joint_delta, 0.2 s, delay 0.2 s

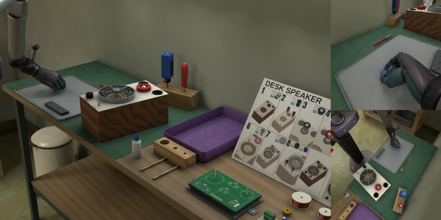R joints -32 81 17 85 73 -61 29, 539 265 21, 56 24 -79, 41 -91 1, 10, tips 15 29 124, 16 64 126, 6 44 74, -10 40 66, -22 39 60. Torso joints 887. Base. Camera -424 -1495 821, 62 66 -43, 73 -68 1

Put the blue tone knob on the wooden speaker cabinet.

R500500500500500500500490t500506498i501492498m500500497r500500497l501500498 B500500500
